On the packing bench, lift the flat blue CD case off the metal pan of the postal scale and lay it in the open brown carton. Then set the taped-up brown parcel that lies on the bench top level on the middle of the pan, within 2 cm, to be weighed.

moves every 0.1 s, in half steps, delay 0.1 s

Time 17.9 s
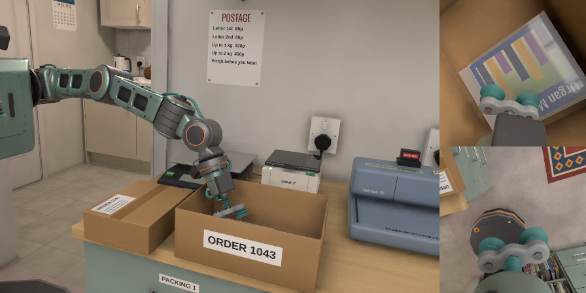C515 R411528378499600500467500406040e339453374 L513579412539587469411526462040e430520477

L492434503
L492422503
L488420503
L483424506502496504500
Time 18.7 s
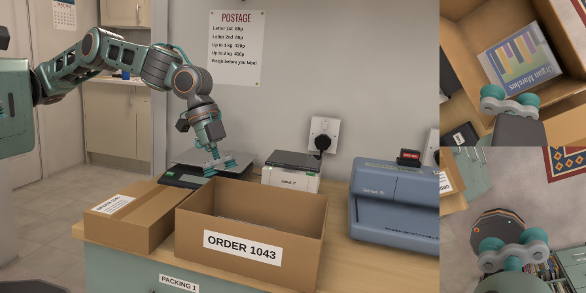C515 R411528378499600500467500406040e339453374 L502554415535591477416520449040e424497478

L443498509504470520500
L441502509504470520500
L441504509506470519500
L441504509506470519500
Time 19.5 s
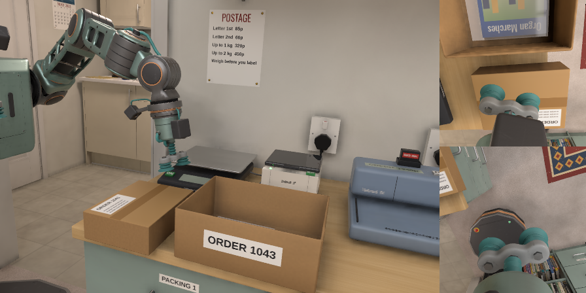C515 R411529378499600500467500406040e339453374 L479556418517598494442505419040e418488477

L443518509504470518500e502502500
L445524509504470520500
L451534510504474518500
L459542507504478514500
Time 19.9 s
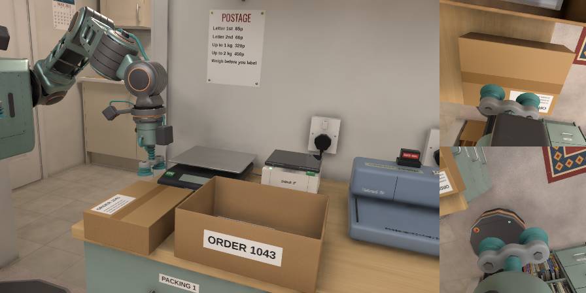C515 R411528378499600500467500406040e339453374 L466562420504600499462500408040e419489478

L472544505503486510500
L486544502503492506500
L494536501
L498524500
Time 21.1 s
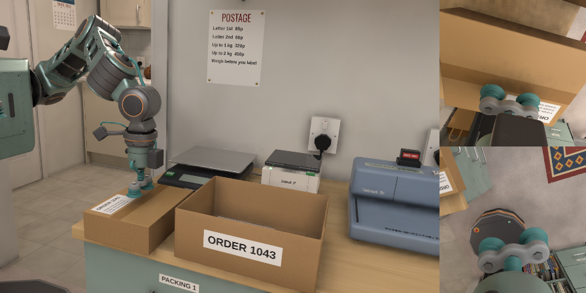C515 R411528378499600500467500406040e339453374 L463572420500600501466501406040e422493478

hold
L500500502500500500460
L500502502
L500506500
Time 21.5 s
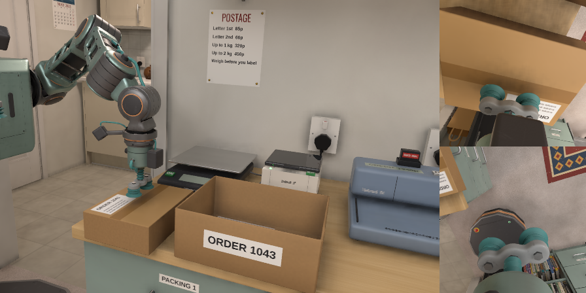C515 R411528378499600500467500406040e339453374 L463572421500600501466501406040e422493479

L500510500
L500512500
L500512500
L500510500
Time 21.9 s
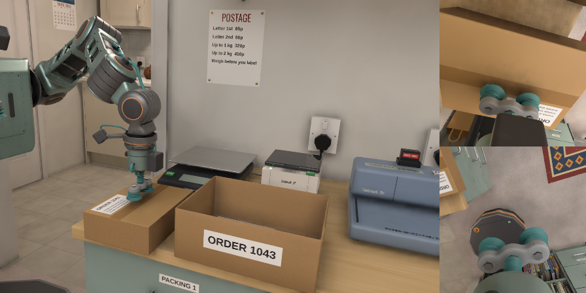C515 R411528378499600500467500406040e339453374 L463574421500600501466501406000e423494478

L500510500
L500510500
L500510500
L500510500
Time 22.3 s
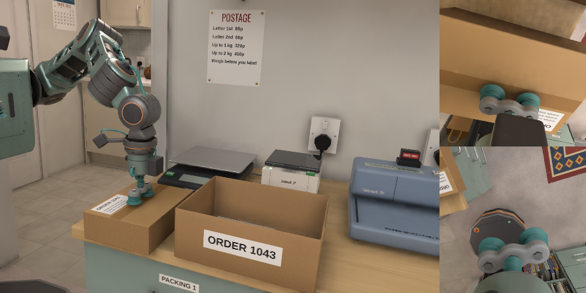C515 R411529378499600500467500406040e339453374 L463576421500600501466501406000e423496478

L500496500
hold
hold
hold
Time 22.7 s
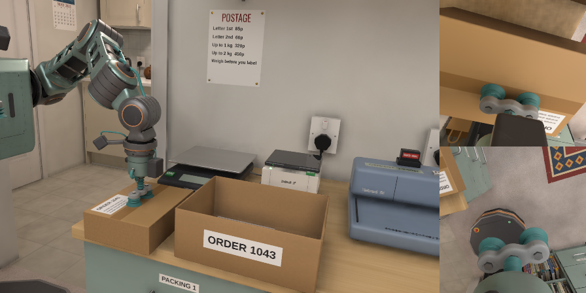C515 R411528378499600500467500406040e339453374 L463577421500600500466501406000e423495478

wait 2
L500484500
L500470502
L500454504
L501436508
L506422519
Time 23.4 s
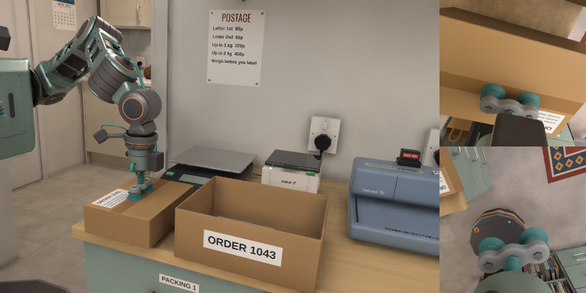C515 R411529378499600500467500406040e339453374 L464570421500600501466501406000e421491479

L514418535
L523428558
L529440577
L535458592
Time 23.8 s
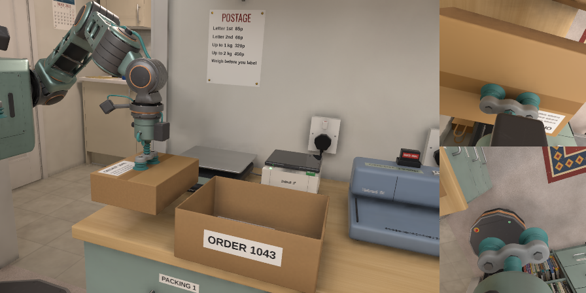C515 R411529378499600501467500406040e339453374 L467555430500600500466500406000e421481488

L540474600
L541486604
L541492604500500500500
L541494604
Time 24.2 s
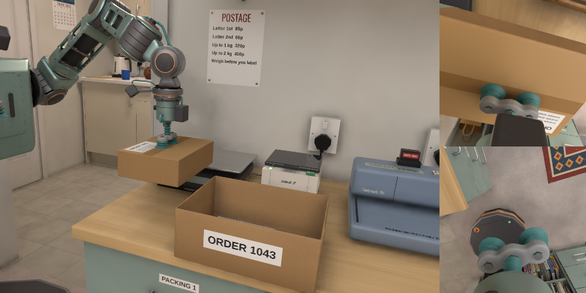C515 R411529378499600501467500406040e339453374 L475551451500600500466500406000e425475504

L540494602e519494570
L540494602e516496567
L541496604e509496561
L541496604e505496556
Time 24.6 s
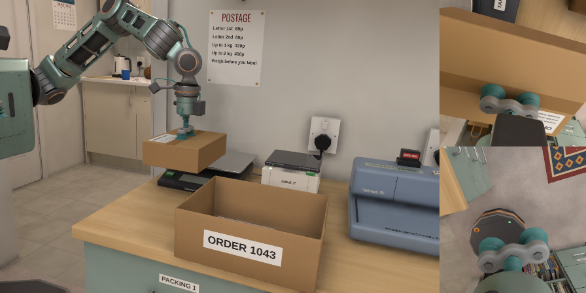C515 R411529378499600500467500406040e339453374 L484552473500600500466500406000e428474519

L538496600500500500500e504498550
L538496600e503500546
L538500598e505504542
L535504588e506506536
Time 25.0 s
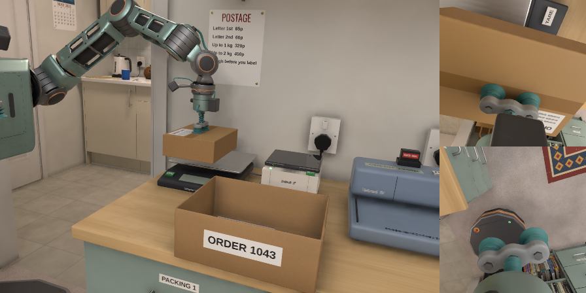C515 R411529378499600500467500406040e339453374 L493552494500600500466500406000e429474529

L531510577e508510529
L523516560e509512525
L517518542e508512519
L509518525e507510511
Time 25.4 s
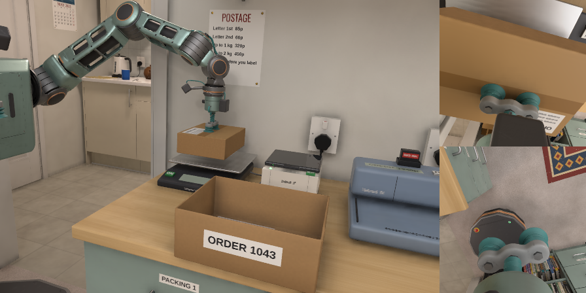C515 R411528378499600500467500406040e339453374 L499556510500600500466500406000e432477535

L503514512e505508507
L500506504e502504504
hold
hold
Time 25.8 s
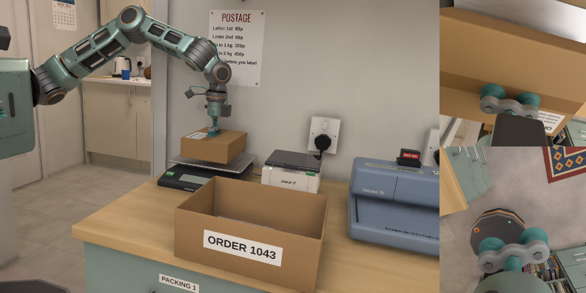C515 R411529378499600500467500406040e339453374 L500559512500600500466500406000e433479536

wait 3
L498494498
hold
L498494500
hold
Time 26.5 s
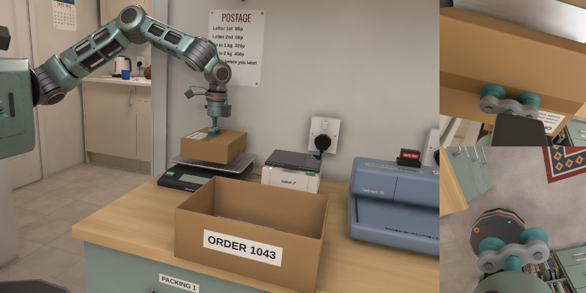C515 R411529378499600500467500406040e339453374 L500559512500600500466500406000e433478535

hold
L498496500
L498500500
L498504500
L500506500
L500506500
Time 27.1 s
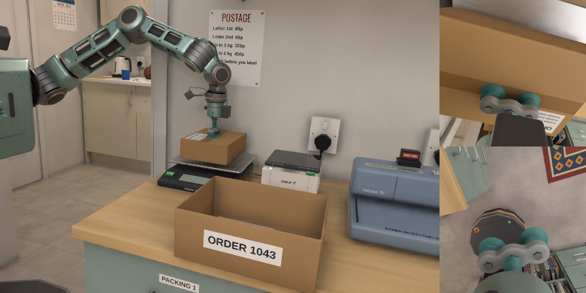C515 R411529378499600500467500406040e339453374 L500560512500600500466500406000e433479536

L498504500
L498504500
L498504500
L500504498
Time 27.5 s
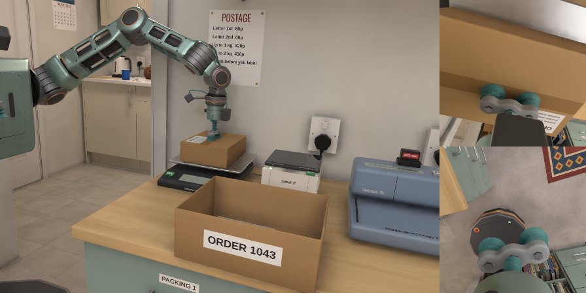C515 R411529378499600500467500406040e339453374 L500563512500600500466500406000e434480536

L500506498
L500494500
hold
hold
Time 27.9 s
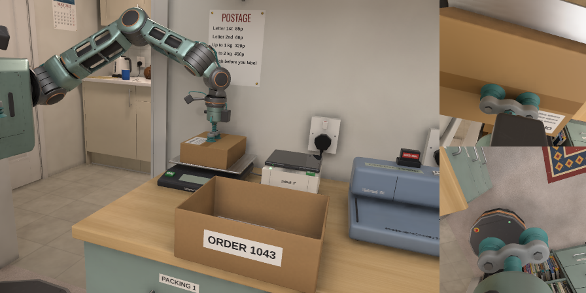C515 R411529378499600500467500406040e339453374 L500562512500600500466500406000e434480536

hold
hold
hold
L498500500500500500530
L498498500
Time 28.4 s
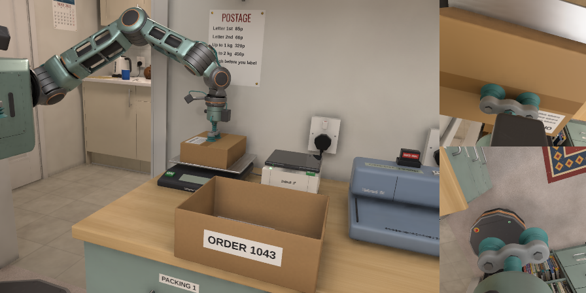C515 R411529378499600500467500406040e339453374 L500563512500600500466500406000e434480536

L498488500
L498474500
L498458500
L494442501
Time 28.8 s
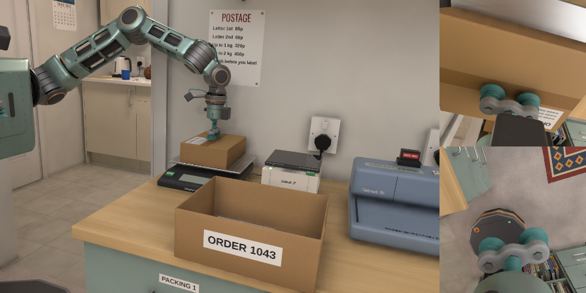C515 R411528378499600500467500406040e339453374 L500559512500600500466500406040e432478535

L482426504
L468418506
L452424506
L444436507
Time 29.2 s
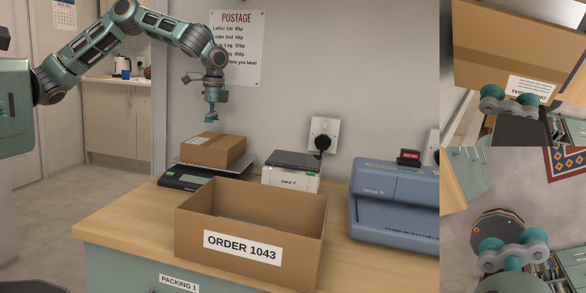C515 R411529378499600500467500406040e339453374 L493542513500600500466500406040e424468537

L447452508
L455464507
L466476504
L478484503
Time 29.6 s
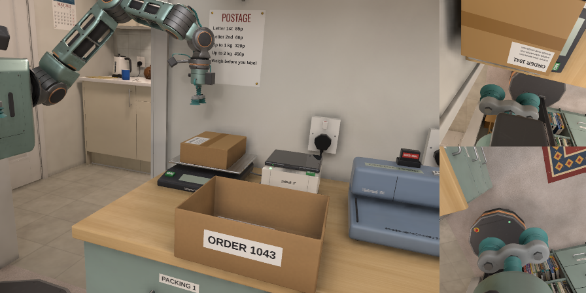C515 R411528378499600500467500406040e339453374 L484534514501600500466500406040e416461542

L488492501
hold
hold
hold
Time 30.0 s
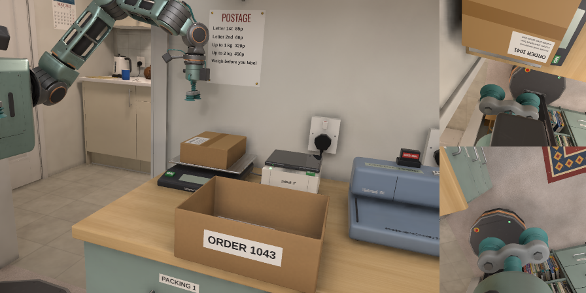C515 R411528378499600500467500406040e339453374 L482533514500600500466500406040e415460542

hold
hold
hold
hold
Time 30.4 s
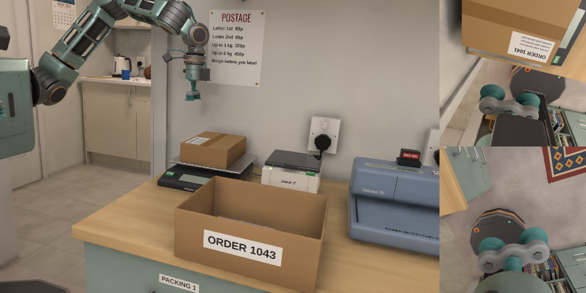C515 R411528378499600500467500406040e339453374 L482533514500600500466500406040e415460542

hold
hold
hold
hold
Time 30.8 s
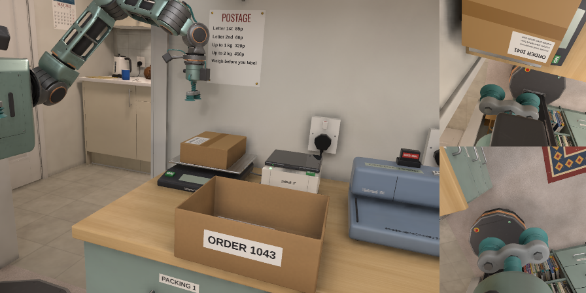C515 R411528378499600500467500406040e339453374 L482533514500600500466500406040e415460542

done
